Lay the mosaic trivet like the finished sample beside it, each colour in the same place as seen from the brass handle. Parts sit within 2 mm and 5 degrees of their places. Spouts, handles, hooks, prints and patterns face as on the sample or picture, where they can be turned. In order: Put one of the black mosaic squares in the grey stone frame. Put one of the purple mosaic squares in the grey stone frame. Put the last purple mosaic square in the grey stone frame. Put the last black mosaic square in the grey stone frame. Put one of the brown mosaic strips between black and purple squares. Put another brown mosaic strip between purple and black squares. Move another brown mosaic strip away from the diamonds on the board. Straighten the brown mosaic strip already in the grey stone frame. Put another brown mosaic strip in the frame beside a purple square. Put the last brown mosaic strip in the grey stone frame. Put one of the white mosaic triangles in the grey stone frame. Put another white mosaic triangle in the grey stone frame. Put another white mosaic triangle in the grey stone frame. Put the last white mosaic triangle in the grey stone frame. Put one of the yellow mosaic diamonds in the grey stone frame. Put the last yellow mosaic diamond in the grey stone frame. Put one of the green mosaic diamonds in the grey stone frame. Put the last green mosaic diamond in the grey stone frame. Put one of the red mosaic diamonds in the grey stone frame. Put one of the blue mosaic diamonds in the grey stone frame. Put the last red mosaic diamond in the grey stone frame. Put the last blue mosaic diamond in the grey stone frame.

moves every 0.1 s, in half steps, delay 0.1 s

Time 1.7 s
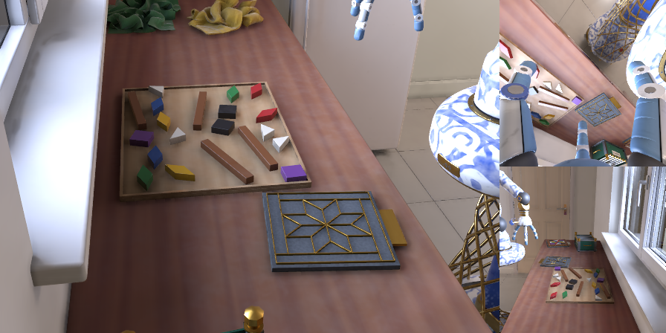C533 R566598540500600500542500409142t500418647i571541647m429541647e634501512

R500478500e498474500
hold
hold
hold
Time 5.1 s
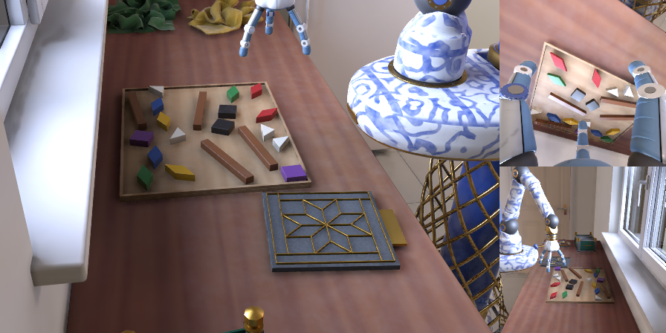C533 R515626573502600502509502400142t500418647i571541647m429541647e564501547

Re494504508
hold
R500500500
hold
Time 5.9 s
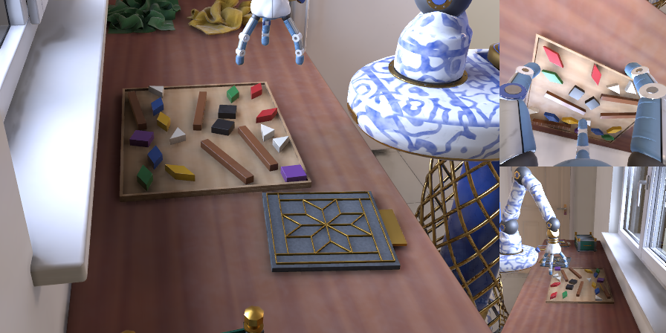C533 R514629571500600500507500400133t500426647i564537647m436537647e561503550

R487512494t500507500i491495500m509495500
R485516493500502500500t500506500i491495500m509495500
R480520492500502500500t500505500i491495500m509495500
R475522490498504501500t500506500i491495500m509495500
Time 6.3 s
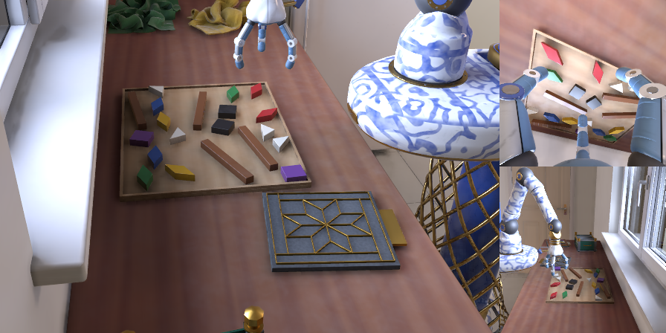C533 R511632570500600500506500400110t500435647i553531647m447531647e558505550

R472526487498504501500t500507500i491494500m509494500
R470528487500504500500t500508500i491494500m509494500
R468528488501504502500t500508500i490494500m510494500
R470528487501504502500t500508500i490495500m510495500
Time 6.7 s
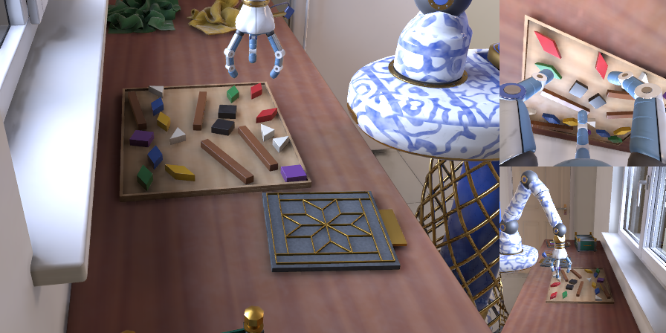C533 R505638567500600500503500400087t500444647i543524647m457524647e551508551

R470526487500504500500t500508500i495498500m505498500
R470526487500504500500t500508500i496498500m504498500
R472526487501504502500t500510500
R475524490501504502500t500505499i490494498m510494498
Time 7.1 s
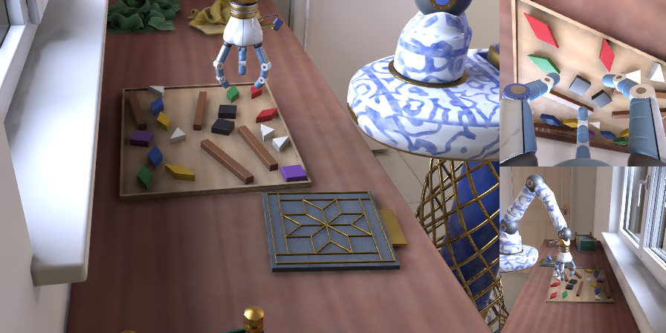C533 R498643564500600500500500400070t500454647i536521647m464521647e544513550

R478520491500504500500t500501500i499499500m501499500
R480518492t500502500
R482516491500502500500
R485514493501502502500i502501500m498501500
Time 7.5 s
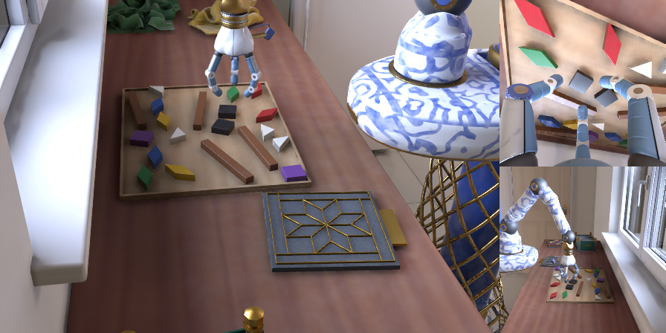C533 R494648563500600500498500400063t500458647i533519647m467519647e539517550

R490510495
R492508496498502501500
R493504498
R496502499
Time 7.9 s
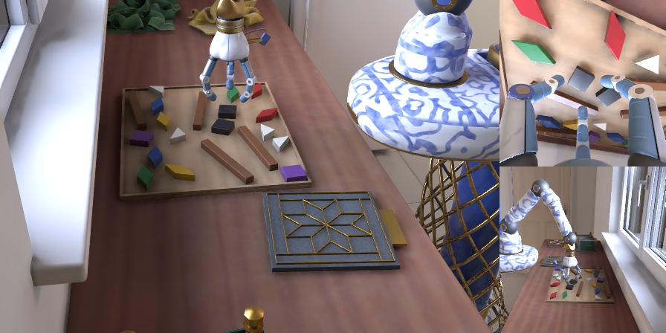C533 R491650561500600500496500400064t500460647i534520647m466520647e536519549

hold
hold
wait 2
R500510500t500501500i499499500m501499500
R500518500t500507498i492496498m508496498
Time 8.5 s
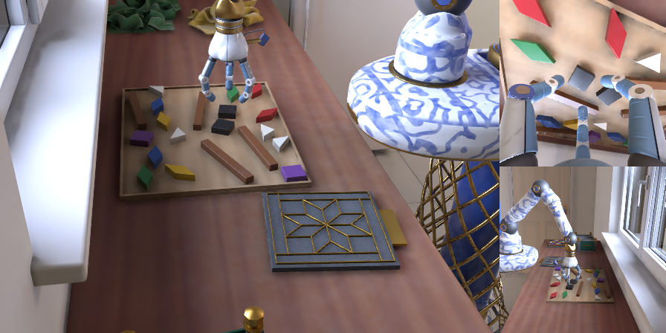C533 R491650561499600499496499400064t500460647i534520647m466520647e536520550

R498524501502498499500t500503500i498499500m502499500
R500526500t500505499i494497499m506497499
R499528498t500499501i501501501m499501501
R500526500
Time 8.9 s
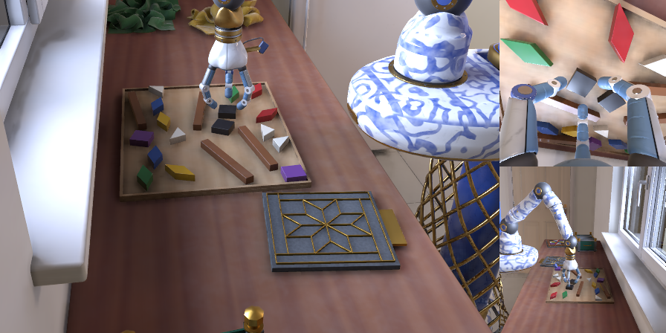C533 R491656561500600500497500400053t500465646i529517646m471517646e533523550

R500524500
R500520500
Ri501500500m499500500
hold
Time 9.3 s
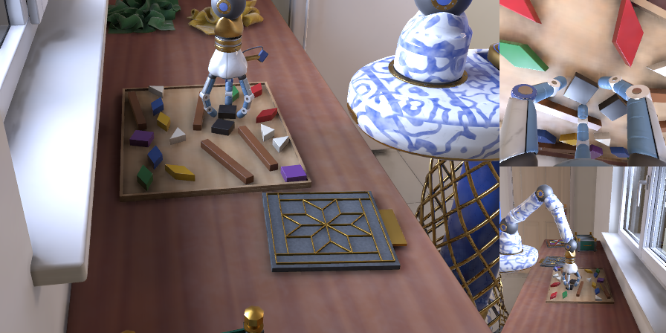C533 R491660561500600500497500400056t500464647i531518647m469518647e530526551

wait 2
Rt500503500i497498500m503498500
Rt500506500i495497500m505497500
hold
Rt500506500i495497500m505497500
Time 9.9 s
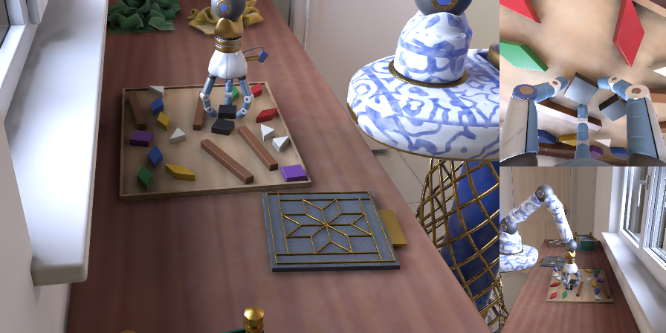C533 R491660561500600500497500400054t500465647i530517647m470517647e530526551

Rt500502499i496498499m504498499
Rt500505498i493496497m507496497
Ri493496497m507496497
hold
hold
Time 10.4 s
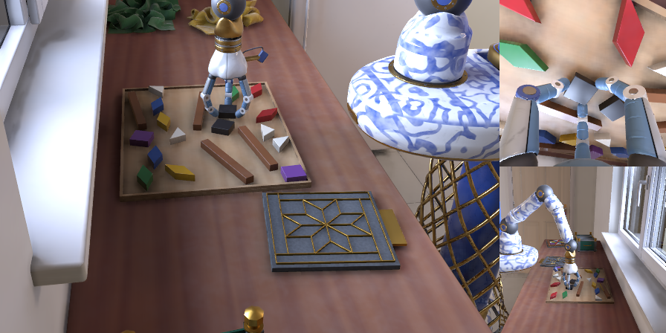C533 R491660561500600500497500400046t500469646i527515646m473515646e530526551

R500488500
R501474497
R508470487
R517474469
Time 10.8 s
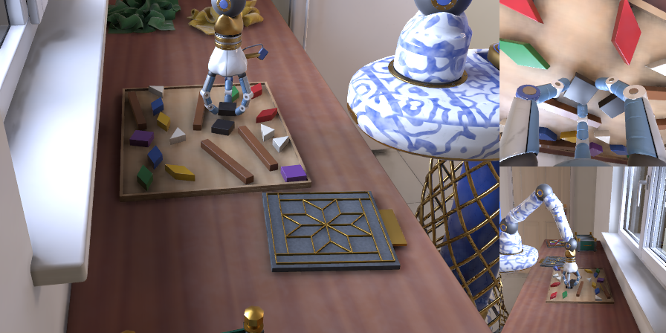C533 R491659561500600500497500400046t500469646i527515646m473515646e532525550

R532478440500498500500
R544482414
R551486399500498500500
R553488397499498498500e525474432
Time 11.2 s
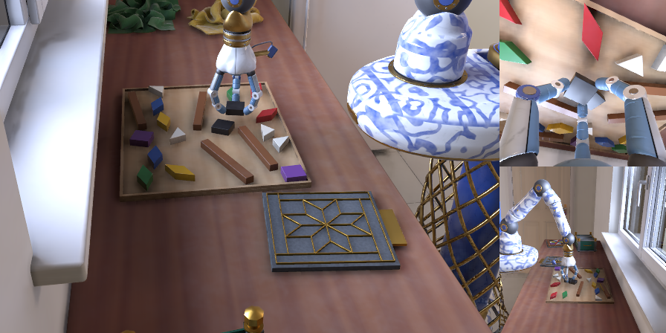C533 R497653550499600501498501400046t500469646i527515646m473515646e536518543

R555490396e527478431
R556492395497496499500e528480435
R555494398e529484437
R555494396e531486436
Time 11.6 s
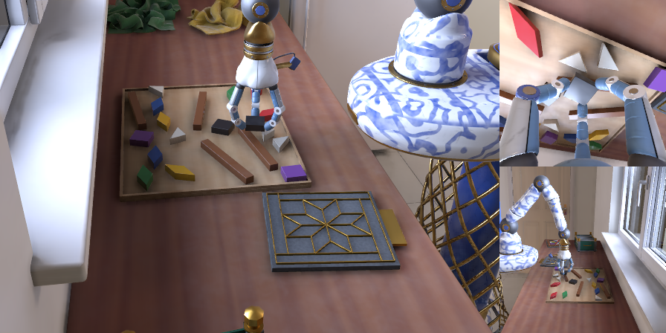C533 R508651528499600500500500400046t500469646i527515646m473515646e542513528

R554496394499498498500e532490436
R554496394e534492435
R556496395499496498500
R556496395
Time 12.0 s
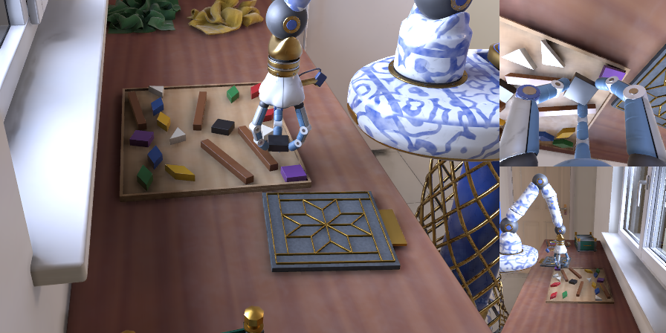C533 R520650506500600500501500400046t500469646i527515646m473515646e549511514

R556496395
R555498398498498501500
R555500398
R555500396499498498500
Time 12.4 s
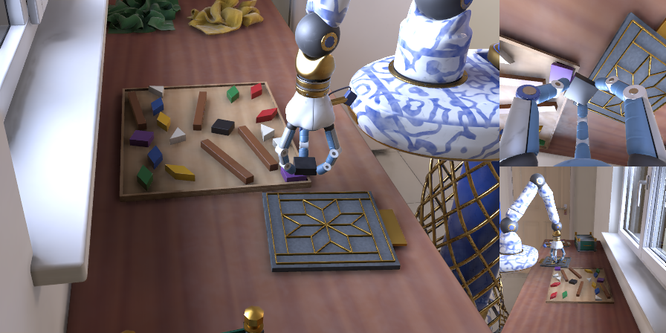C533 R531649485499600501503501400046t500469646i527515646m473515646e558511501

R555500396499496498500
R555502398
R556504400
R552504405497498499500
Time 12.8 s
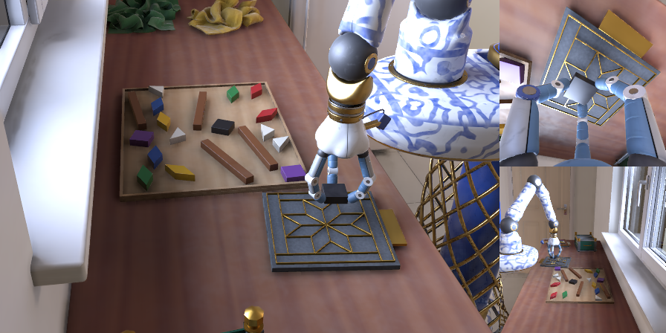C533 R542650463500600501505501400046t500469646i527515646m473515646e568514489

R542508421e534522458
R531510443500498500500e528520465
R518508466e514514480
R508506487e502506493
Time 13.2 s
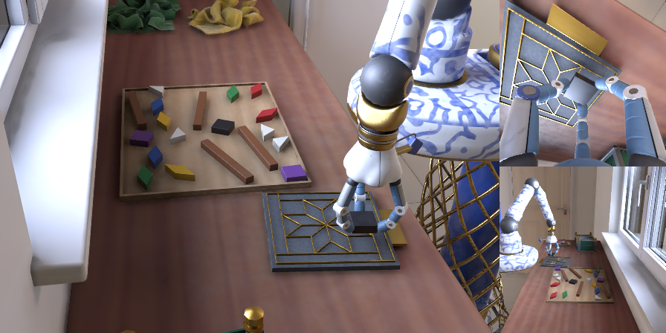C533 R551651446500600501506501400046t500469646i527515646m473515646e575518480

Re497500499
hold
hold
hold
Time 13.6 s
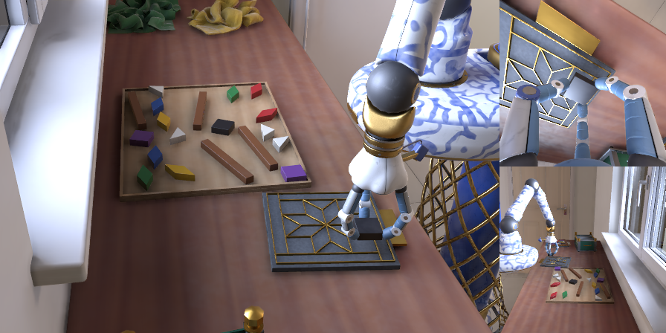C533 R552652444499600501506501400046t500469646i527515646m473515646e575519479

R496504501498498501500
R494510502
R494514502499498498500
R496516501
R498516501
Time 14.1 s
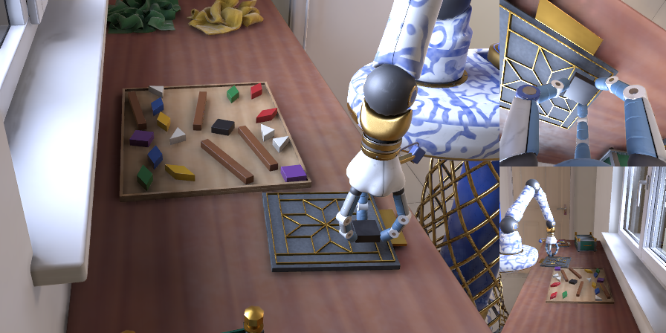C533 R551654444500600500507500400046t500469646i527515646m473515646e574520478

R500516500
R501518502
R500516500
R500510500
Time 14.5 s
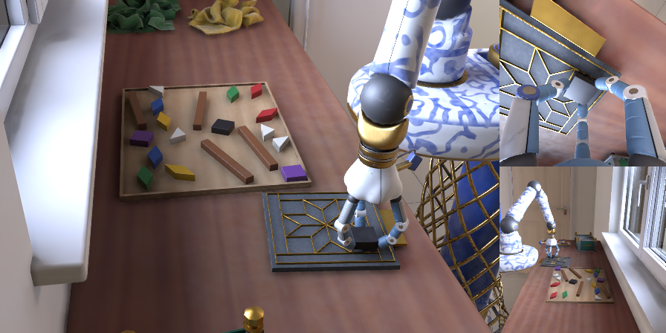C533 R551658445500600500507500400046t500469646i527515646m473515646e572522476

R500506500
hold
hold
R500498500t500503499i495498499m505499499
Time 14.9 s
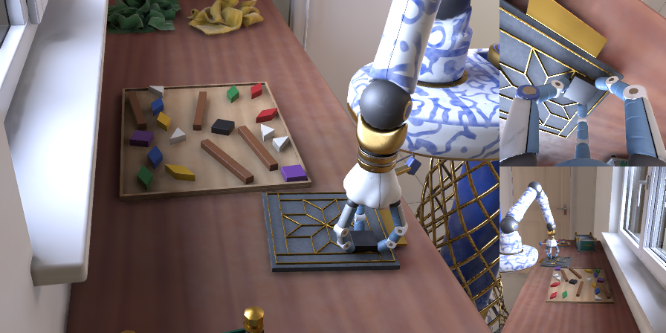C533 R551659444500600500507500400046t500469646i527515646m473515646e571524475

R500496500t500501500i498499500m502499500
R500488500t500499500i501500500m499500500
R499478503t500499500i501501500m499500500
R489472510500504500500t500498500i502501500m499501500
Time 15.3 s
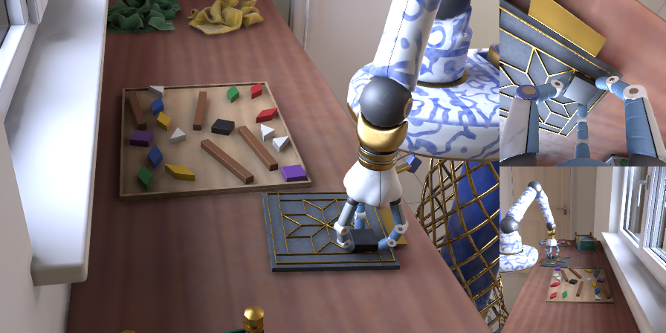C533 R551658444500600500507500400048t500468647i528515647m472515647e572523476

R474474522500510500500t500497500i502501500m498501500
R449478541500518500500t500494500i505503500m495503500
R427482558500524500500t500494500i505504500m494504500
R418486567500528500500t500495500
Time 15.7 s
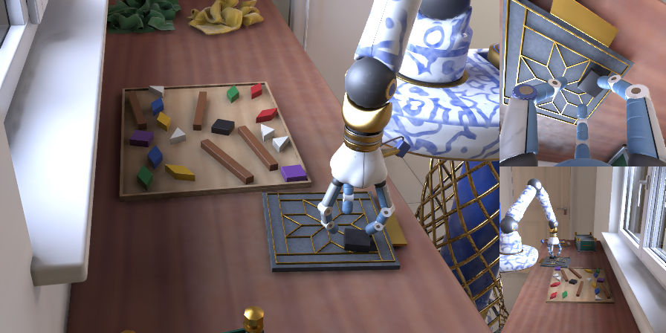C533 R544653451500600500498500400056t500463647i531517647m469517647e570519481

R414488569500530500500
R414492569502530499500i501501500e461498529
R413494571502530499500e462502526
R412494569501530502500
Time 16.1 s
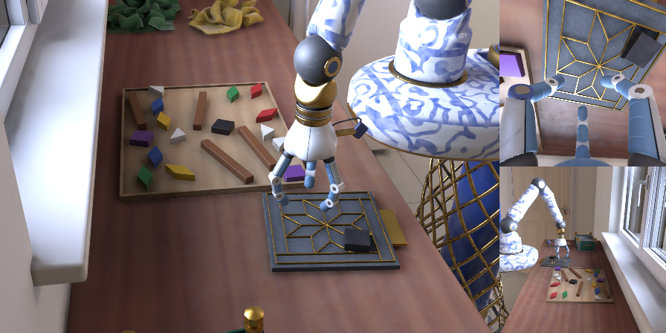C533 R526651465501600500477500403064t500460647i534520647m465520647e560517488

R413494571501530502500
R415498570500530500500
R415498570500530500500
R412498569501530502500
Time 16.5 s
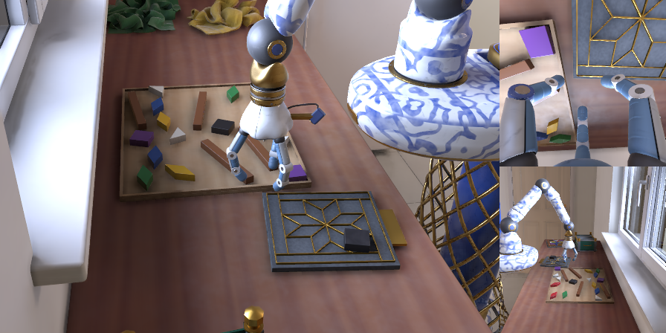C533 R508650480501600500456500410064t500460647i534520647m465520647e551518495

R413498571501530502500
R415500570500530500500
R415500570500530500500
R414502569501530502500
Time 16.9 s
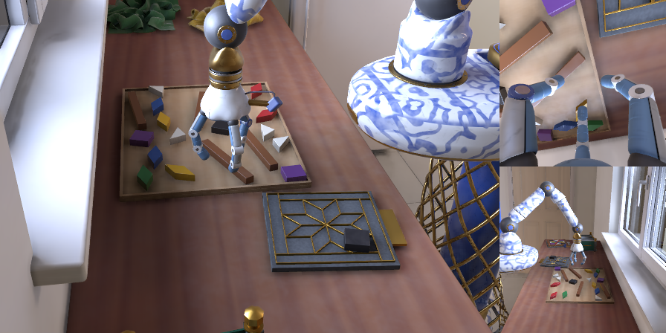C533 R490650495501600500437500422064t500460647i534520647m465520647e541522501

R414504569501530502500
R415504570501530502500
R415504570500530500500e455546522
R415506570500530500500
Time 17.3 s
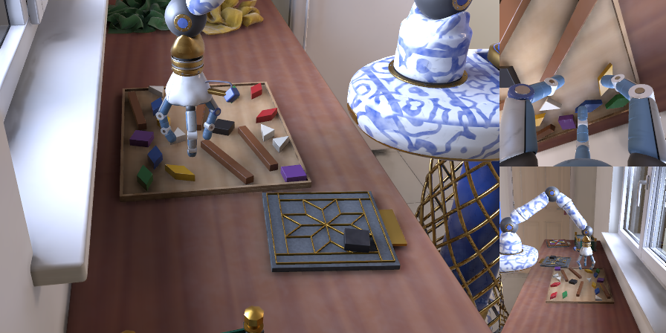C533 R472650509500600500422500438064t500460647i534520647m465520647e531530507

R416508568501528502500
R418510567501528502500
R423512563501528502500
R437516550501522502500
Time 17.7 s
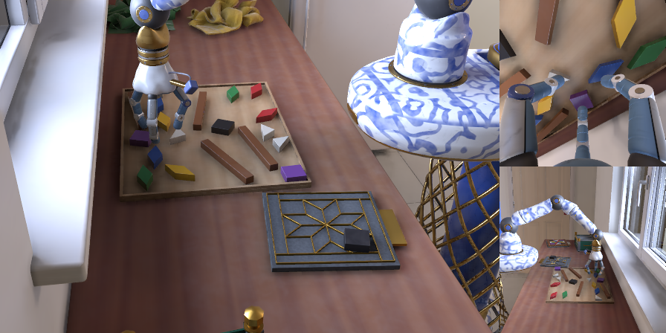C533 R454652524501600500410501456064t500460647i534520647m465520647e522542513

R457516534499514503500
R477512519499508503500
R490506508
R498502501
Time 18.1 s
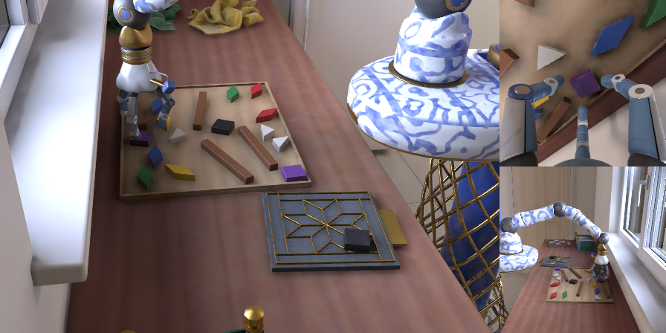C533 R446655530500600500406500465064t500460647i534520647m465520647e516552519

hold
hold
hold
R500514500t500506500i495497500m505497500
R500528500t500511500i490494500m510495500
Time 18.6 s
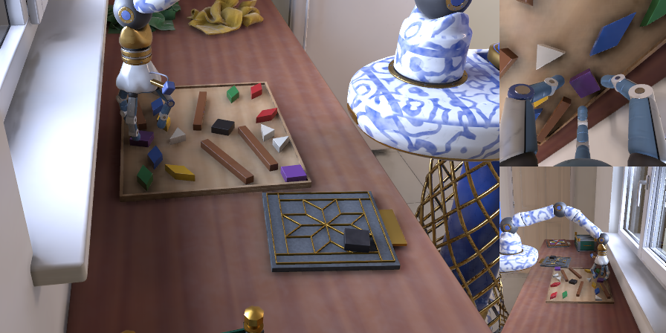C533 R446656530500600500406500465064t500460647i534520647m465520647e516552519

R500526500t500503499i496498499m504498499
R500514500t500506499i492495498m508496498
R500506500500502500500t500504500i499499500m503498500
Rt500502500i498498500m502499500
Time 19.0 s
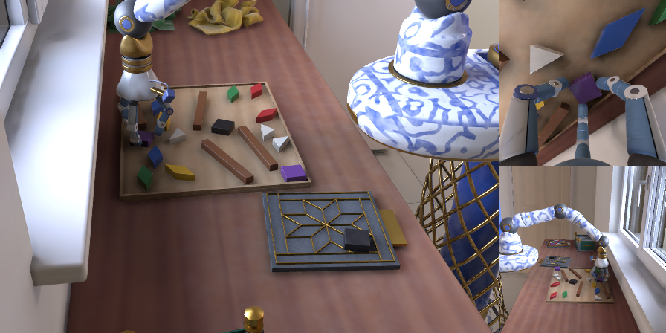C533 R446660530500600500407500465049t500467646i528516646m472516646e515555519

Rt500504499i493496498m506497498
Rm506496498
Rt500506498i492496498m507496498
hold
Ri493497498
Rt500505499
R500500500
R500490500
R502478499
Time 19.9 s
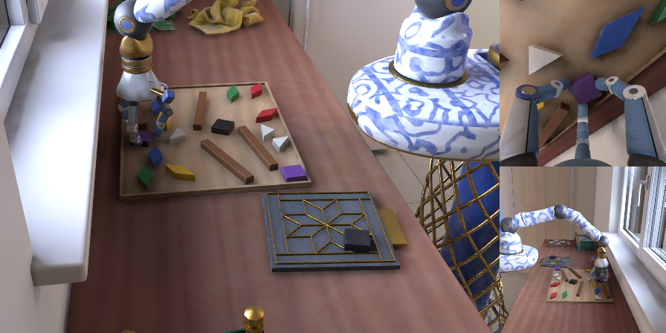C533 R446660530500600500406500465046t500469646i526515646m473515646e515555519

R510470492500498500500
R520470478
R543474453500496500500
R563480433502494499500
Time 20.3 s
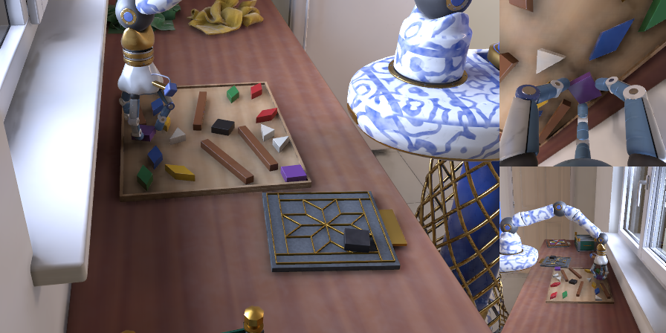C533 R447655528500600500406500465046t500469646i526515646m473515646e517550518

R574484421502494499500e546444444
R577488418499494498500e548450445
R578490415499494498500
R578492415499494498500
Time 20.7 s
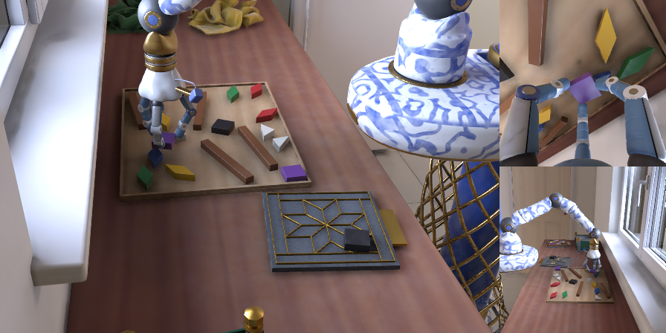C533 R462652513499600500408499461046t500469646i526515646m473515646e526538507

R576494416499494498500
R578494415499494498500
R578496415499492498500
R577496418499492498500
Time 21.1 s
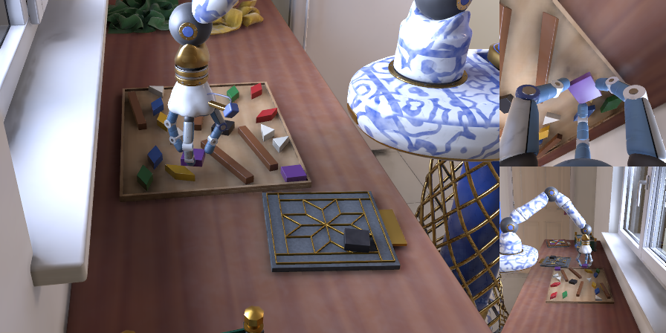C533 R478650495499600500410499457046t500469646i526515646m473515646e537530498

R577498418500494500500
R579500417502494499500
R580502414501494497500e554492454
R578502415499494498500
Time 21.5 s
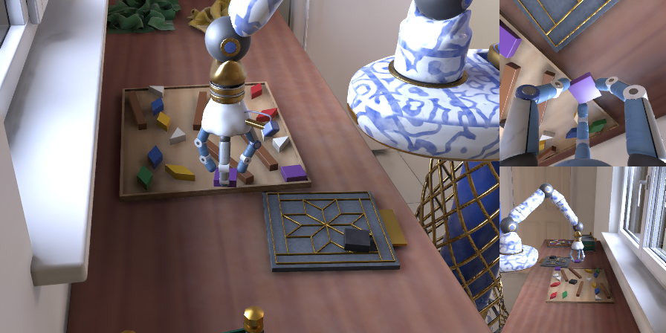C533 R494650477499600500412499452046t500469646i526515646m473515646e547525490

R578504415499494498500
R577504418500494500500
R578508420500494500500
R573510423499492498500
